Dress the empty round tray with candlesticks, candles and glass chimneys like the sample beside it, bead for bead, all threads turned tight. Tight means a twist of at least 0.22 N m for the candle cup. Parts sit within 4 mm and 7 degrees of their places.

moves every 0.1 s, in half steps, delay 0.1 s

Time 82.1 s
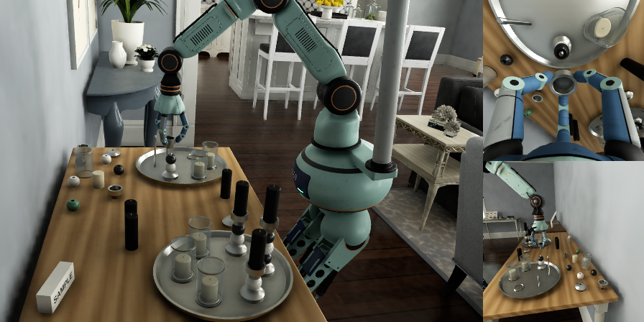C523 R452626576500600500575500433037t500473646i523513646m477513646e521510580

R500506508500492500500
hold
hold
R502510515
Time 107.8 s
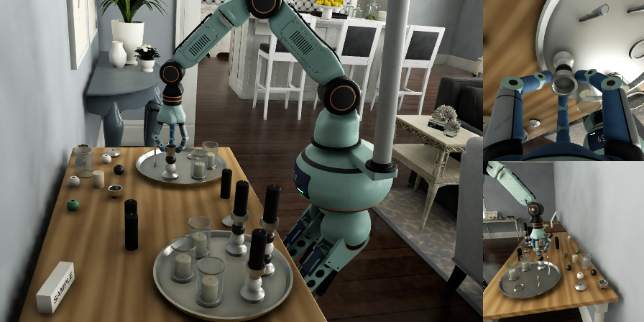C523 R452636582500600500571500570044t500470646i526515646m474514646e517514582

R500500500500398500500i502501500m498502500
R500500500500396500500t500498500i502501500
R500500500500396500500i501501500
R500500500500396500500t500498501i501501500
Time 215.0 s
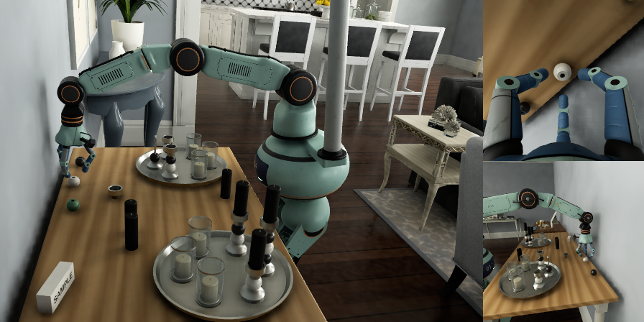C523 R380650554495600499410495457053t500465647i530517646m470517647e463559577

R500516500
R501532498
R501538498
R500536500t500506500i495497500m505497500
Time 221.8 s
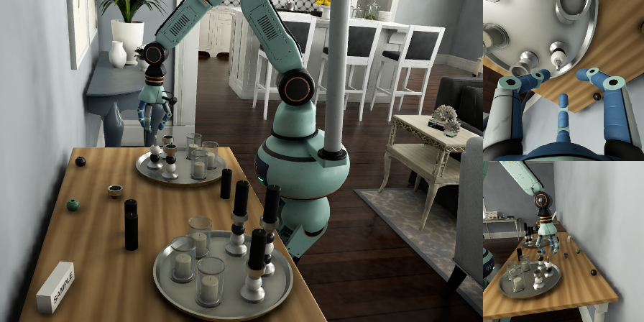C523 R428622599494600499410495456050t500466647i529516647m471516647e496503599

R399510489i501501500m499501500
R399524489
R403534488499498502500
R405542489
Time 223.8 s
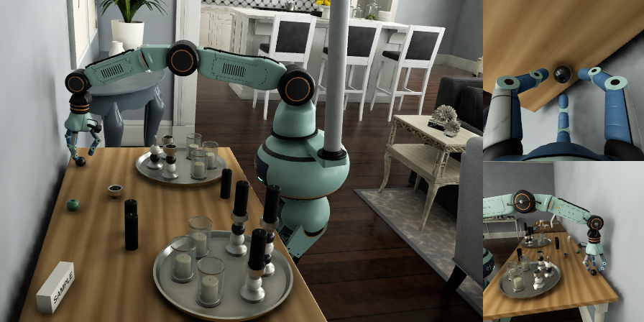C523 R372655593494600500412495453053t500465646i530517647m470517646e459566597

R500524500t500512500i489494500m510494500
R500514500t500512500m510494500
Rt500512500i489494500m510494500
Rt500501499i498499499m502499499
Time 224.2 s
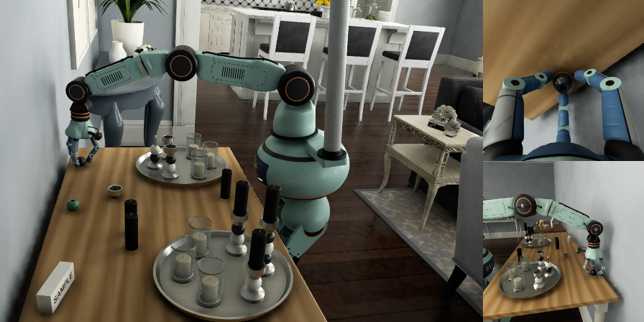C523 R372660593494600500412495453033t500476647i521512647m478512647e458569597

Rt500503498i494496497m506497497
Rt500507496i489493494m511494494
Rt500510496i487492494m513492494
Rt500510496
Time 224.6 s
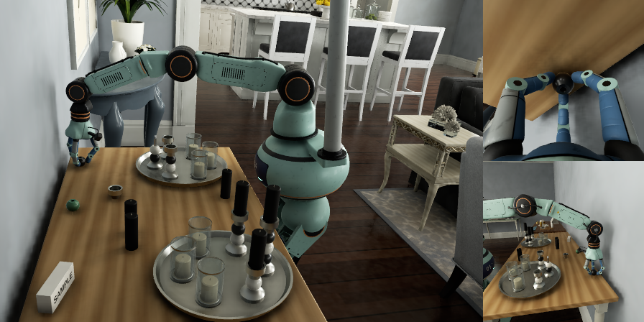C523 R372660593494600500412495453030t500477646i520511646m480512646e458569597

R500498500m511493495
R500488500500498500500i488494494
R502476501500494500500
R508458500500490500500
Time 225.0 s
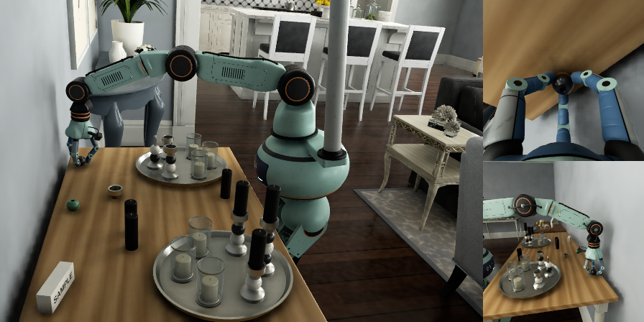C523 R372658593494600500413495452029t500477646i519511646m480511646e459566597

R516440503500484500500
R534424504500482500500i490493495
R555420506501482498500
R571424508501482498500
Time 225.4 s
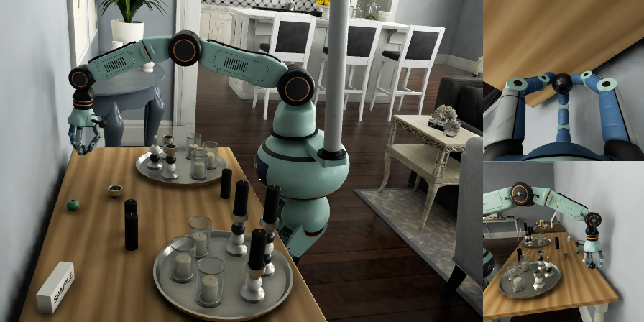C523 R378645594494600499419494442029t500477646i518511646m480511646e464546597

R581434509500482500500
R589442509500480500500
R593450510501480498500
R593460510501482496500
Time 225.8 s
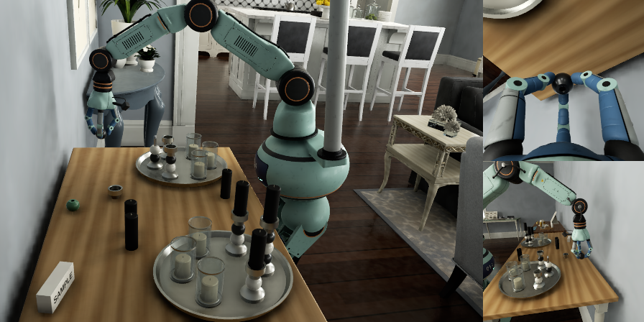C523 R395631596493600498428494431029t500477646i518511646m480511646e477522598

R597464510501482498500t500510496i491492495m510492495
R601470511501482498500
R600476513499482498500
R588484511499482498500
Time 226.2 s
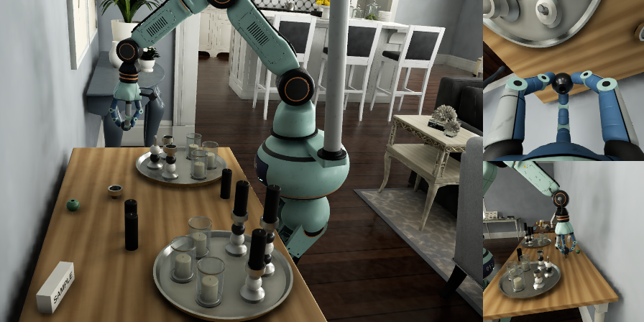C523 R417623598493600498438494422029t500477646i519511646m480511646e492506599

R572492509501482498500
R551502504501480498500
R532508503501482498500
R514508502501490498500
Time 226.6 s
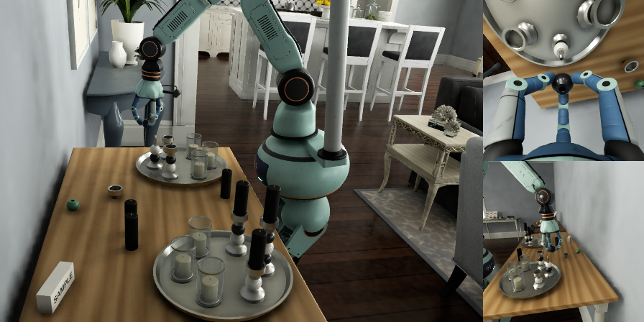C523 R431622600494600497450494414029t500477646i519511646m480511646e500501600

hold
hold
hold
R515508498501500498500
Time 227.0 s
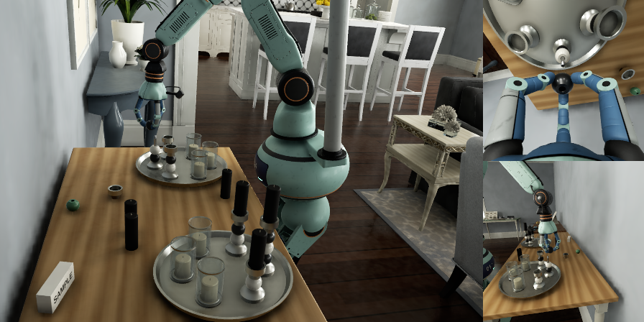C523 R432623600495600497452495412029t500477646i519511646m480511646e499501600

R528516496503500497500
R520518497i491492496m510491495
R502520499502500499500
R498518501503500497500
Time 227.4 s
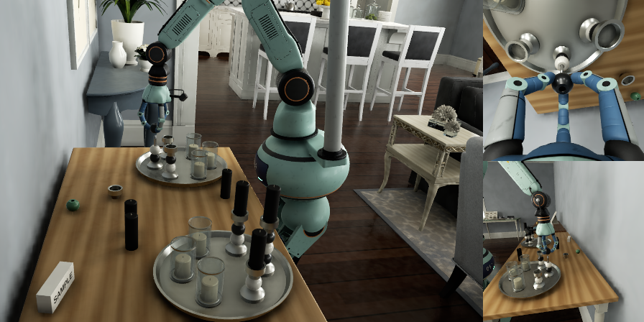C523 R436626599496600498452497412029t500477646i519511646m480511646e499501599

R498514499
R500512500
R500514500
R500524500
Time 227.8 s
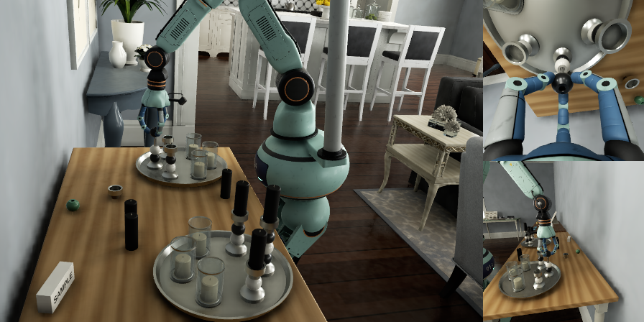C523 R435630599498600500452498412029t500476646i519510646m481511646e496503599

R500532500
R500532500
R500526500i491492495m509491495
R500518500
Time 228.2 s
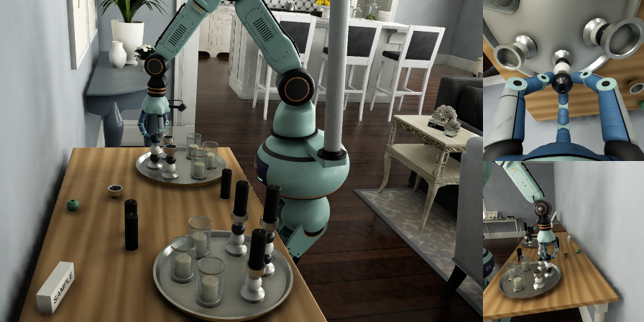C523 R435636599498600500452498412029t500476646i519510646m481511646e492506599

R500510500
hold
hold
R500500500501500498500t500506498i496496498m504496498
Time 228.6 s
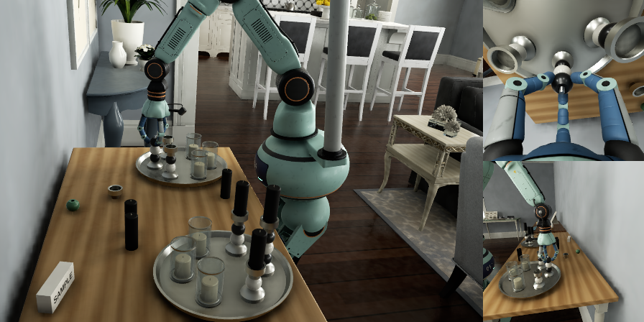C523 R436638599498600500452498412029t500476646i519510646m480510646e492507599

R498498499t500501500i499500500m501500500
R498482499501500498500t500498500i502501500m498501500
R501460498t500496500i504502500m496502500
R503438488501496498500t500494500i507504500m494503500
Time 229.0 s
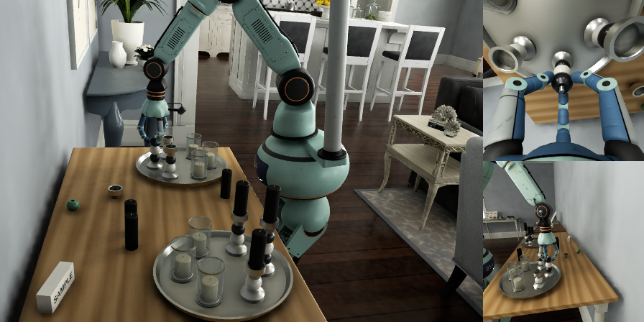C523 R435635599499600500452499412032t500474647i520511646m479511646e494505599

R506432473501490498500t500497500i504503500m497502500
R509450440501488498500t500489500i511507501m489507501
R511478414501488498500t500491500
R504508401501486498500
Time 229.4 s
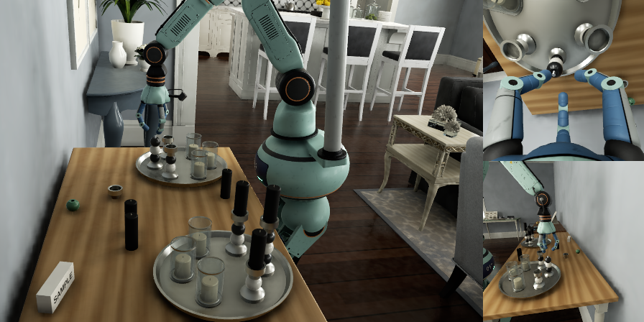C523 R437623590500600500458500409049t500466647i528516647m472516646e501500594

R489526401498486499500
R475538407498486499500
R466542411498486499500
R458544415498486501500
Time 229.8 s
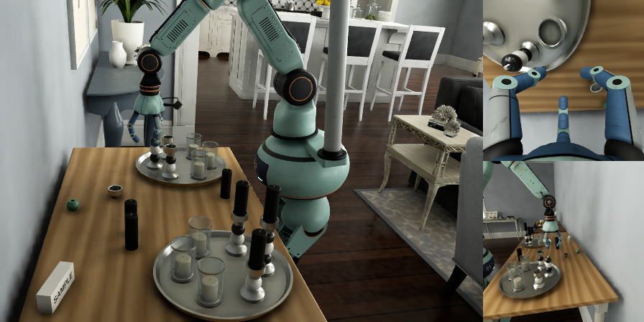C523 R434629569501600501468501405061t500461647i533519647m466519647e493507585

R453544419499488502500
R450548421499488502500
R449550425498486501500
R454550437498486501500
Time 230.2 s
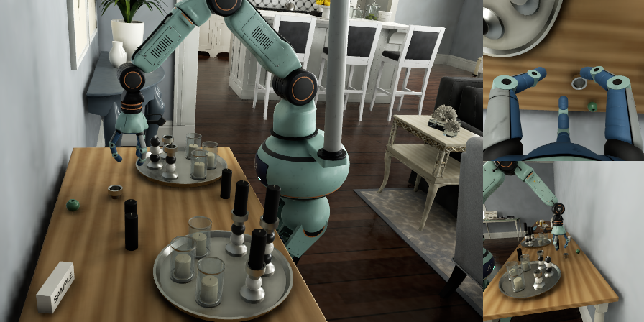C523 R424639551500600501477501403061t500461647i533519647m466519647e483521575

R465546450500486500500
R478536469499486502500
R488528484498488501500
R495514494498492501500
